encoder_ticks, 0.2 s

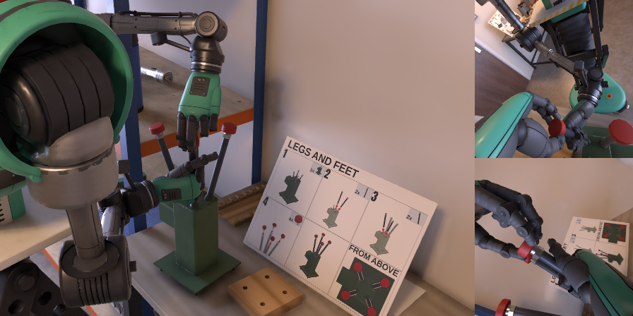R joints 4 -2 -51 73 79 70 29, 463 17 319, 92 33 22, 36 -93 -9, 0, tips 64 97 78, 22 43 57, 5 45 53, -13 43 52, -28 41 60. L joints 76 15 -81 78 101 -94 -85, 406 -17 391, 14 15 -98, 84 50 19, 23, tips 17 -30 124, 24 -68 125, 6 -67 125, -10 -43 56, -22 -42 51. Torso joints 438. Base. Camera -284 -741 897, 66 58 -48, 66 -75 1
2094,2024,1472,2874,2943,2845,2377,0,64,97,78,22,43,57,5,45,53,-13,43,52,-28,41,60,2912,2218,1127,2932,3202,982,1081,23,17,-30,124,24,-68,125,6,-67,125,-10,-43,56,-22,-42,51,438,0,0,2048

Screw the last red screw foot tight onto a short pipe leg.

2087,2028,1475,2891,2955,2830,2359,0,65,96,80,22,44,66,5,44,63,-12,43,62,-28,43,67,2912,2221,1126,2937,3202,980,1082,9,16,-36,122,24,-64,124,6,-65,124,-10,-42,56,-21,-41,51,438,0,0,2048
